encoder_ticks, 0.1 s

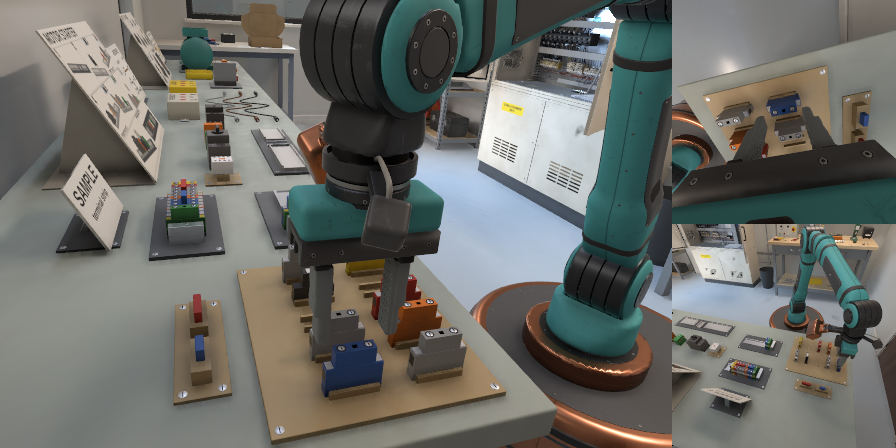R joints -16 18 86 0 76 115, 802 210 69, 0 0 -100, 99 -16 0, 50. Camera 973 490 312, -42 -80 -42, -90 44 5
1868,2249,3032,2048,2907,3360,50

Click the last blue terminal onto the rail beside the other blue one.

1869,2250,3034,2048,2904,3359,50
